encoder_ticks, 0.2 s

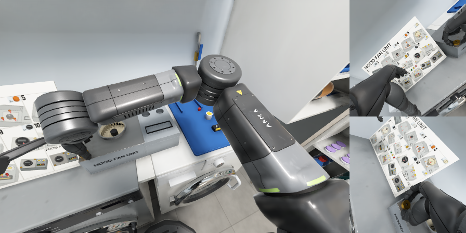R joints 114 3 -91 103 71 -71 71, 411 157 107, 0 0 -100, 81 58 0, 28, tips 14 25 124, 24 68 125, 6 68 125, -10 41 63, -22 40 57. L joints 125 100 -75 124 97 -92 20, 331 422 204, 0 0 -100, -100 9 0, 96, tips 15 12 123, 21 -106 124, 4 -106 125, -13 -107 122, -28 -104 102. Torso joints 203. Base. Head -20 35. Camera 142 -27 444, 69 -28 -67, -34 -94 5
3347,2082,1009,3218,2861,1242,2852,28,14,25,124,24,68,125,6,68,125,-10,41,63,-22,40,57,3472,3183,1192,3455,3153,998,2277,96,15,12,123,21,-106,124,4,-106,125,-13,-107,122,-28,-104,102,203,0,0,2048,1820,2446

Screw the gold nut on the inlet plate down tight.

3335,2104,1012,3218,2881,1296,2748,27,14,25,124,23,68,125,6,68,125,-10,41,65,-22,40,58,3472,3184,1191,3456,3153,998,2277,96,15,12,123,21,-106,124,4,-106,125,-13,-107,122,-28,-104,102,203,0,0,2048,1820,2446
